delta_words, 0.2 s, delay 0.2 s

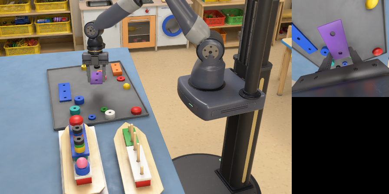R -219 759 1431, 0 99 -17, 100 1 5, 53. Base. Camera 865, 0 51 86, 100 0 0

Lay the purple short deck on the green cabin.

R right 47 up 31 near 110 ccw 3 close 11 B500500500
